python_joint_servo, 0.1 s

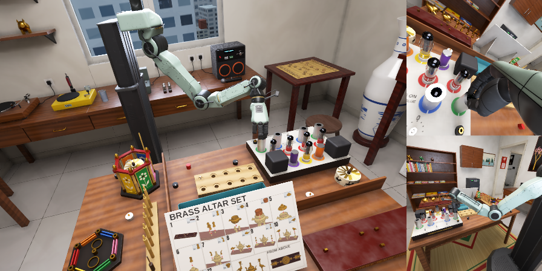R joints 28 35 82 -36 -102 61, 593 -384 154, 1 -1 -100, -20 -98 1, 11, tips 19 42 148, 30 72 149, 8 72 149, -13 48 80. Torso joints 598. Base. Camera 312 -1303 818, -2 83 -56, 99 -5 -10
arm.servo_j([0.482, 0.612, 1.439, -0.628, -1.787, 1.070])
arm.gripper.move(0.011)
arm.move_thumb(0.019, 0.042, 0.148)
arm.move_index(0.030, 0.072, 0.149)
arm.move_middle(0.008, 0.072, 0.149)
arm.move_ring(-0.013, 0.048, 0.080)
torso.move(0.598)
base.move(0.000, 0.000, 0.000)

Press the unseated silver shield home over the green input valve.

arm.servo_j([0.483, 0.603, 1.378, -0.618, -1.744, 1.100])
arm.gripper.move(0.017)
arm.move_thumb(0.020, 0.038, 0.149)
arm.move_index(0.031, 0.075, 0.150)
arm.move_middle(0.008, 0.074, 0.150)
torso.move(0.597)
